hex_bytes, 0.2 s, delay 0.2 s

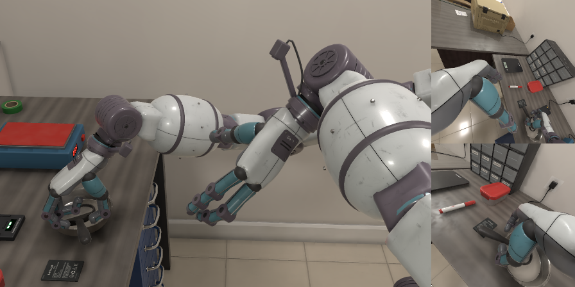R -294 768 830, 7 97 -23, -96 0 -30, 22, tips 24 28 133, 25 88 136, 9 54 93. L -10 500 669, -71 58 40, 20 -37 90, 119, tips 21 14 152, 30 -130 154, 6 -130 154. Camera 823, 0 55 83, 100 0 0

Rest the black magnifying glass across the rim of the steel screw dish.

7F07406826EE7AE7F8CFE8008008008008008008008008008017FC7FE800800800000800800800800800800800800800
